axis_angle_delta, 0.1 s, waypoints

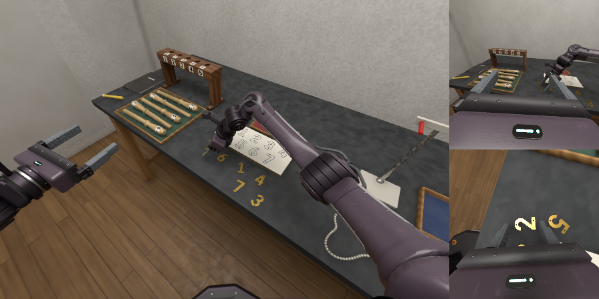R 644 24 31, 16 47 -87, 94 -33 0, 63. L 466 284 283, 87 -48 -7, -49 -87 -8, 110. Camera 134 -4 597, 66 -5 -75, -7 -100 0

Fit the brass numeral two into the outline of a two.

right position: 0.5 1.0 -0.8; rotation: 0.81 -0.19 -0.55 0.2
left position: 0.0 -0.1 0.0; rotation: 0.69 -0.72 0.09 0.1
